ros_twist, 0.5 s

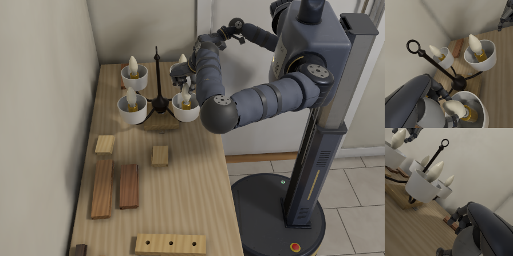R 393 -324 962, 47 24 -85, 76 38 53, 32, tips 15 14 124, 15 79 126, 6 44 74, -10 40 66, -21 39 60. L 437 27 1068, -1 0 -100, -78 62 1, 14, tips 14 -25 124, 15 -64 126, 6 -45 63, -10 -43 56, -22 -42 51. Base. Camera 390 1093 1894, 2 -72 -69, -100 -2 0

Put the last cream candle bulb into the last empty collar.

right_twist: {linear: {x: 0.000, y: 0.000, z: 0.000}, angular: {x: 0.00, y: 0.00, z: 0.00}}
right_gripper: {position: 0.032}
right_thumb: {thumb_x: 0.000, thumb_y: 0.000, thumb_z: 0.000}
right_index: {index_x: 0.000, index_y: 0.000, index_z: 0.000}
right_middle: {middle_x: 0.000, middle_y: 0.000, middle_z: 0.000}
right_ring: {ring_x: 0.000, ring_y: 0.000, ring_z: 0.000}
right_little: {little_x: 0.000, little_y: 0.000, little_z: 0.000}
left_twist: {linear: {x: 0.000, y: 0.000, z: 0.001}, angular: {x: 0.00, y: 0.00, z: 0.00}}
left_gripper: {position: 0.022}
left_thumb: {thumb_x: -0.003, thumb_y: 0.039, thumb_z: 0.007}
left_index: {index_x: -0.004, index_y: -0.039, index_z: 0.008}
left_middle: {middle_x: 0.000, middle_y: 0.000, middle_z: 0.009}
left_ring: {ring_x: 0.001, ring_y: 0.001, ring_z: 0.006}
left_little: {little_x: -0.001, little_y: 0.002, little_z: 0.004}
cmd_vel: {linear: {x: 0.000, y: 0.000}, angular: {z: 0.000}}
